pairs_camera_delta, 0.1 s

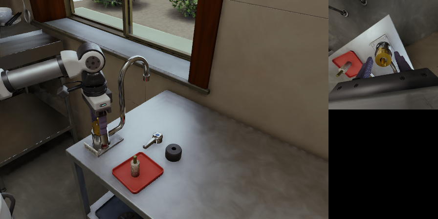R -205 48 778, -6 82 57, -55 -50 67, 61. Base. Camera 584, 5 -82 -57

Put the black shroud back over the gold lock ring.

position x=+1 y=-11 z=-7 rotation rx=+0.0 ry=+0.1 rz=+0.1 | base forward=+0 left=+0 turn_left=+0.0
